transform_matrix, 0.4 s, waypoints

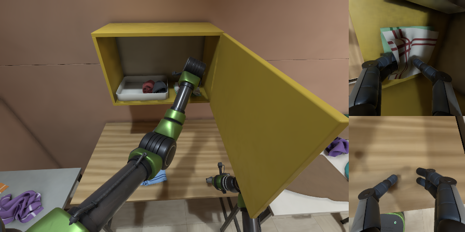R 555 -161 819, 61 0 -80, 18 -97 14, 39, tips 0 -29 146, 12 28 147, -12 27 147. L 867 35 1179, 45 8 -89, 88 15 45, 24, tips 0 21 145, 12 -20 146, -12 -20 147. Base. Head 7 39. Camera 120 10 1575, 77 10 -63, 13 -99 0
right matrix: 0.775 0.181 0.606 0.555 0.229 -0.973 -0.003 -0.161 0.589 0.141 -0.795 0.819; gripper: 0.039; thumb: 0.000 -0.029 0.146; index: 0.012 0.028 0.147; middle: -0.012 0.027 0.147
left matrix: -0.168 0.878 0.447 0.867 0.986 0.148 0.079 0.035 0.003 0.454 -0.891 1.179; gripper: 0.024; thumb: 0.000 0.021 0.145; index: 0.012 -0.020 0.146; middle: -0.012 -0.020 0.147
base: 0.000 0.000 0.000
head: 0.128 0.680

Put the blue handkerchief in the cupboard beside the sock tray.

right matrix: 0.775 0.181 0.606 0.555 0.230 -0.973 -0.003 -0.161 0.589 0.141 -0.795 0.819; middle: -0.012 0.028 0.147
left matrix: -0.168 0.879 0.446 0.864 0.986 0.148 0.079 0.035 0.004 0.453 -0.891 1.182; gripper: 0.038; thumb: 0.000 0.028 0.145; index: 0.012 -0.027 0.146; middle: -0.012 -0.027 0.147
